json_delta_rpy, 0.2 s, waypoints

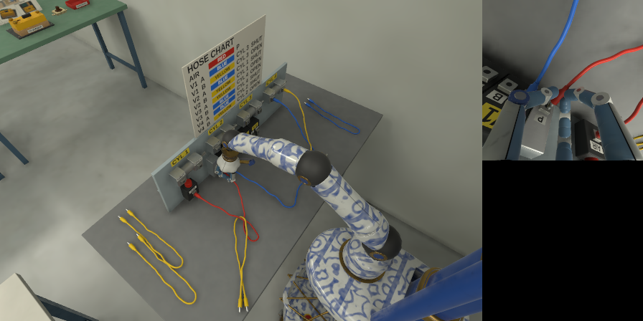R 658 28 70, 16 0 -99, -15 99 -2, 7, tips 0 -16 144, 8 7 142, -4 7 142. Base. Camera 191 523 1042, 38 -48 -79, -79 -62 0

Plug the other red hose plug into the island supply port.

{"arm": {"position": {"x": 1.5, "y": -1.9, "z": -1.8}, "rotation": {"roll": 0.1, "pitch": 0.7, "yaw": -1.0}, "grip": 0.00, "thumb": {"thumb_x": 0.0, "thumb_y": 12.4, "thumb_z": -6.3}, "index": {"index_x": -9.2, "index_y": -8.0, "index_z": -7.1}, "middle": {"middle_x": 8.4, "middle_y": -9.0, "middle_z": -7.1}}, "base": {"forward": -0.1, "left": 0.0, "turn_left": 0.0}}
